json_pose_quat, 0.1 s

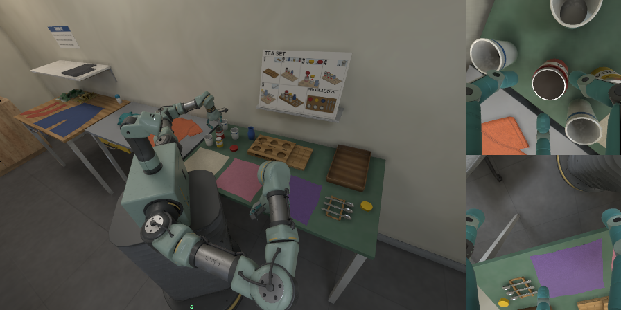R 410 -190 197, 0 0 -100, 0 100 0, 142, tips 0 -82 147, 71 41 147, -71 41 147. L 299 643 106, 16 20 -97, 40 -91 -12, 69, tips 0 43 146, 36 -21 146, -37 -22 146. Base. Camera 271 -587 892, 6 75 -66, 97 -19 -13
{"right": {"position": [0.410, -0.190, 0.197], "rotation": [0.001, 0.000, -1.000, 0.000], "gripper": 0.142, "thumb": [0.000, -0.082, 0.147], "index": [0.071, 0.041, 0.147], "middle": [-0.071, 0.041, 0.147]}, "left": {"position": [0.299, 0.643, 0.106], "rotation": [0.084, -0.972, -0.199, -0.097], "gripper": 0.069, "thumb": [0.000, 0.043, 0.146], "index": [0.036, -0.021, 0.146], "middle": [-0.037, -0.022, 0.146]}, "base": [0.000, 0.000, 0.000]}

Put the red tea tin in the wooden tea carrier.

{"left": {"position": [0.300, 0.643, 0.083], "rotation": [0.084, -0.971, -0.202, -0.097], "thumb": [0.000, 0.042, 0.146], "index": [0.037, -0.021, 0.146], "middle": [-0.036, -0.021, 0.146]}}
